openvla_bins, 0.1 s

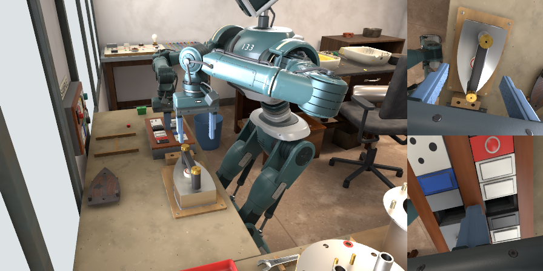R -144 -36 1204, -1 90 44, -96 11 -25, 0. L -19 1 813, 0 90 44, -96 12 -23, 75. Base. Camera 560, 0 -89 -45

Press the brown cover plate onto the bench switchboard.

128 131 130 128 128 128 0 128 128 128 128 128 128 173 128 128 128
